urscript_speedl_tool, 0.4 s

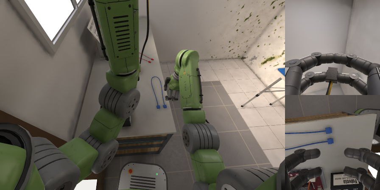R 155 562 403, -14 99 0, -1 0 -100, 38, tips 18 -27 131, 18 27 130, -18 27 130, -18 -27 130. L -32 -82 475, 4 -29 96, -1 -96 -29, 0, tips 18 6 129, 18 -3 129, -18 -16 129, -18 14 127. Base. Camera 1586, 0 81 58, 100 0 0

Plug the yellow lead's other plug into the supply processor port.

speedl(in_tool([0.000, 0.000, 0.000, 0.00, 0.00, 0.00]), a=5) # right
rq_move(179) # right
set_thumb([0.000, 0.000, 0.000]) # right
set_index([0.000, 0.000, 0.000]) # right
set_middle([0.000, 0.000, 0.000]) # right
set_ring([0.000, 0.000, 0.000]) # right
speedl(in_tool([0.000, 0.000, 0.000, 0.00, 0.00, 0.00]), a=5) # left
rq_move(255) # left
set_thumb([0.000, 0.000, 0.000]) # left
set_index([0.000, 0.000, 0.000]) # left
set_middle([0.000, 0.000, 0.000]) # left
set_ring([0.000, 0.000, 0.000]) # left
set_base([0.000, 0.000, 0.000])
